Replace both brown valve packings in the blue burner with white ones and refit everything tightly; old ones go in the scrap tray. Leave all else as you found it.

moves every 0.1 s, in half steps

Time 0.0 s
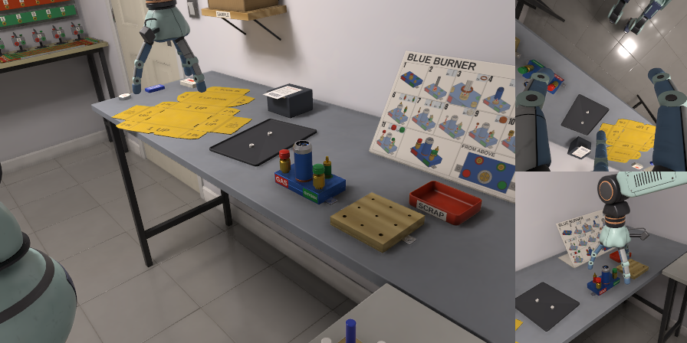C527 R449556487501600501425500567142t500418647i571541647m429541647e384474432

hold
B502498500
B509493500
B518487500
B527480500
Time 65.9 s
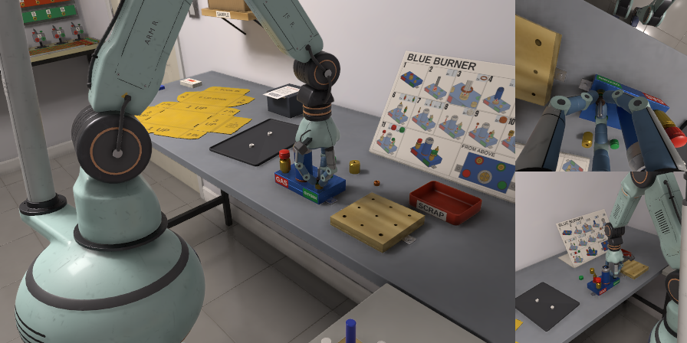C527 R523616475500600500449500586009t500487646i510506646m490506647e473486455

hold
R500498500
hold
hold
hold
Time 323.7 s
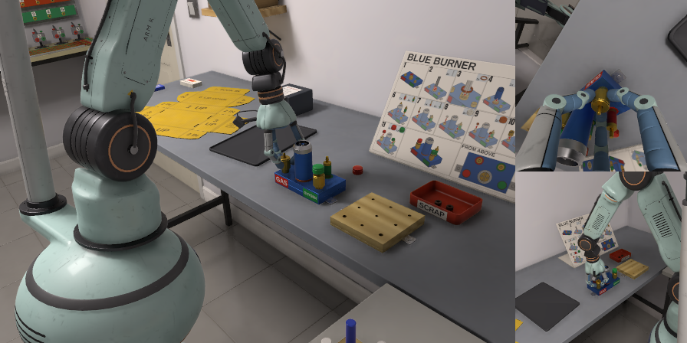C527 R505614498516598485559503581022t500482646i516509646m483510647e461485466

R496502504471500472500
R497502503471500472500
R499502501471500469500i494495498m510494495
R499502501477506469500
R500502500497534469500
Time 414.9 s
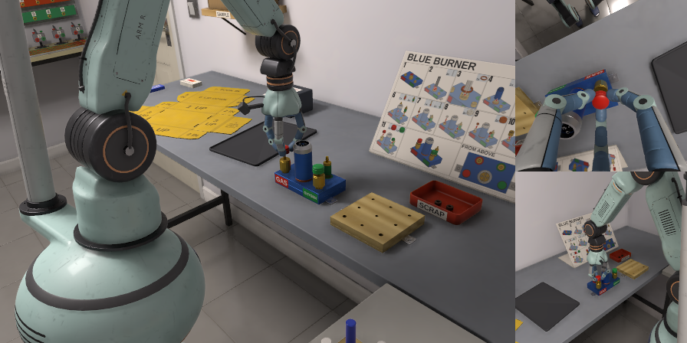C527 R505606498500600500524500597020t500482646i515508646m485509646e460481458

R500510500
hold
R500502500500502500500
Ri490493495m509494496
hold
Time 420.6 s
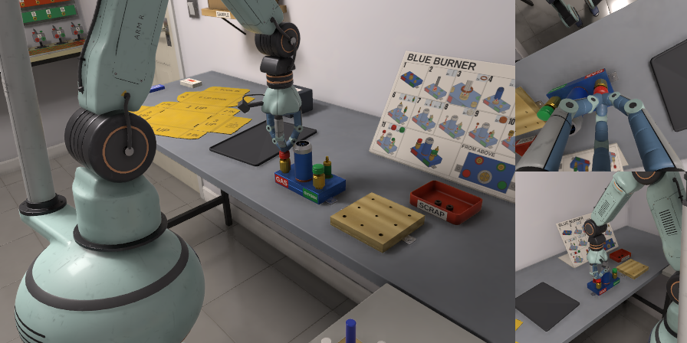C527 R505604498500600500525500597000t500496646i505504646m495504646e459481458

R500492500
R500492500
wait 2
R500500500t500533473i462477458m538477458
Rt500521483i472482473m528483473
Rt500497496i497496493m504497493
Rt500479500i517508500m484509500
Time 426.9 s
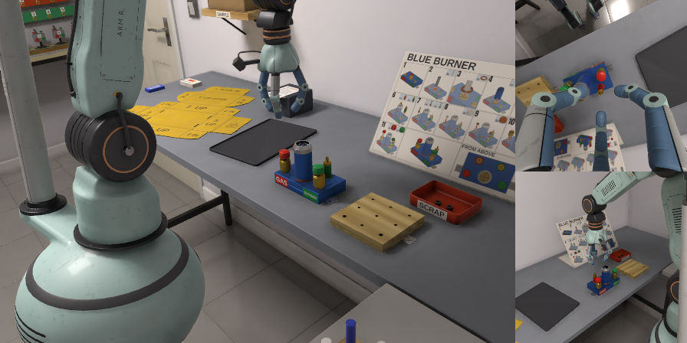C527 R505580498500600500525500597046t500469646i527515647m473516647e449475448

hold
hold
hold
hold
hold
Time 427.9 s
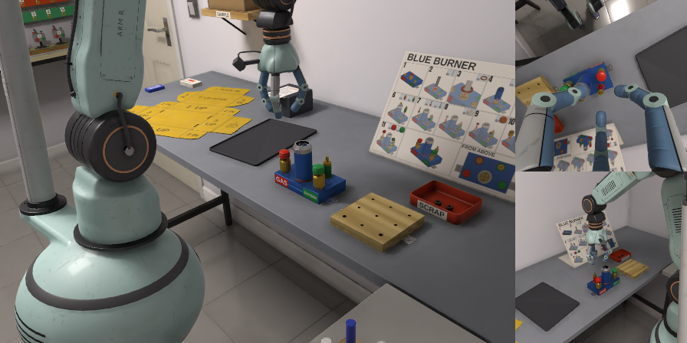C527 R505580498500600500525500597046t500469646i527515647m473516647e449475448

done
